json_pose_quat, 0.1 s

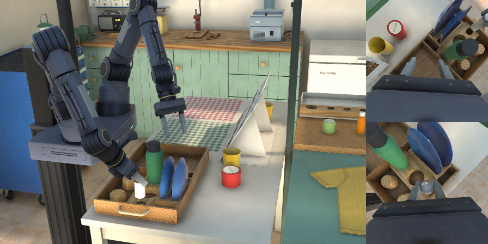R 387 -370 127, 37 46 -80, 77 -64 -1, 33. L 428 -102 183, 31 -37 -88, -77 -64 0, 58. Base. Camera 894 -1523 844, -27 88 -38, 96 28 -4
{"right": {"position": [0.387, -0.370, 0.127], "rotation": [0.138, -0.861, -0.401, -0.282], "gripper": 0.033}, "left": {"position": [0.428, -0.102, 0.183], "rotation": [0.105, 0.878, -0.409, 0.225], "gripper": 0.058}, "base": [0.000, 0.000, 0.000]}

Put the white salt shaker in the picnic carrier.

{"right": {"position": [0.381, -0.373, 0.110], "rotation": [0.136, -0.859, -0.399, -0.290], "gripper": 0.000}, "left": {"position": [0.427, -0.101, 0.183]}}
